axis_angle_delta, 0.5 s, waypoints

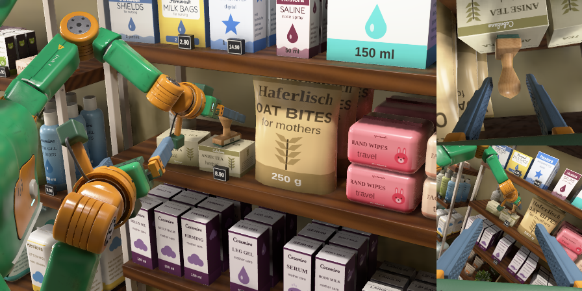R 309 -76 223, 16 98 -7, 94 -13 33, 80. L 468 402 118, 55 70 -45, -79 62 1, 51. Camera 381 -883 533, 5 94 -35, 100 -6 -4

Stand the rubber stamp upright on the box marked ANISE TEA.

right position: -0.1 0.0 0.0; rotation: 0.38 -0.92 -0.12 0.1
left position: -1.6 -2.1 1.3; rotation: -0.49 0.87 0.02 0.1
